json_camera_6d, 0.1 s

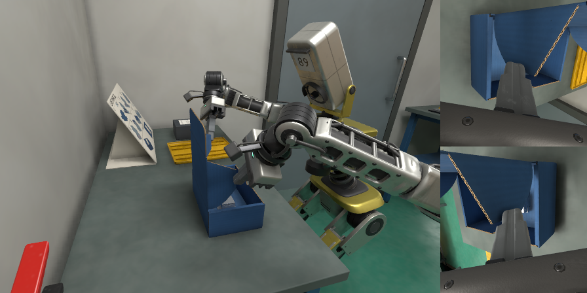R -34 -30 808, -6 97 -25, -39 21 90, 0. L 44 75 567, -39 53 76, -7 -84 54, 0. Base. Camera 1269, 3 -92 -39
{"right": {"position": [-0.034, -0.030, 0.808], "rotation": [-0.918, -0.151, -0.366, -0.391, 0.207, 0.897], "gripper": 0.000}, "left": {"position": [0.044, 0.075, 0.567], "rotation": [-0.919, -0.154, -0.363, -0.075, -0.836, 0.544], "gripper": 0.000}, "base": [0.000, 0.000, 0.000]}

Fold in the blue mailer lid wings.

{"right": {"position": [-0.058, -0.041, 0.835], "rotation": [-0.918, -0.150, -0.366, -0.391, 0.210, 0.896], "gripper": 0.000}, "left": {"position": [0.039, 0.089, 0.533], "rotation": [-0.919, -0.154, -0.363, -0.074, -0.837, 0.542], "gripper": 0.000}, "base": [0.000, 0.000, 0.000]}
